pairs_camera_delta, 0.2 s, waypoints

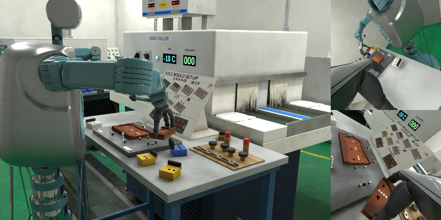R -10 82 1207, -1 98 21, 42 -19 89, 96, tips 15 -15 122, 21 109 123, 4 108 124. L -366 -100 1700, -1 97 22, -39 -21 90, 96, tips 15 22 117, 21 -115 119, 4 -115 120. Base. Camera 442, 1 -97 -23

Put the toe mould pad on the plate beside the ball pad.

R: position x=-58 y=-15 z=+73 rotation rx=+0.4 ry=+26.6 rz=+6.0 grip=-2 thumb thumb_x=+0 thumb_y=+12 thumb_z=+3 index index_x=-1 index_y=-8 index_z=+3 middle middle_x=+0 middle_y=-3 middle_z=+1 | L: position x=+0 y=+0 z=+0 thumb thumb_x=+0 thumb_y=-1 thumb_z=+1 index index_x=+0 index_y=+0 index_z=+0 middle middle_x=+0 middle_y=+1 middle_z=+0 | base forward=+0 left=+0 turn_left=+0.0
